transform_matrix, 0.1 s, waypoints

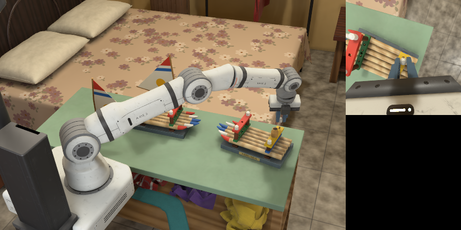R 680 -470 144, 22 11 -97, 44 -90 0, 15. Camera -648 -779 1154, 69 42 -59, 48 -87 -6
matrix: 0.871 0.439 0.221 0.680 0.426 -0.899 0.105 -0.470 0.245 0.002 -0.970 0.144; gripper: 0.015

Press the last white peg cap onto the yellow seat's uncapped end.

matrix: 0.871 0.439 0.221 0.681 0.426 -0.898 0.105 -0.469 0.245 0.003 -0.970 0.124; gripper: 0.000
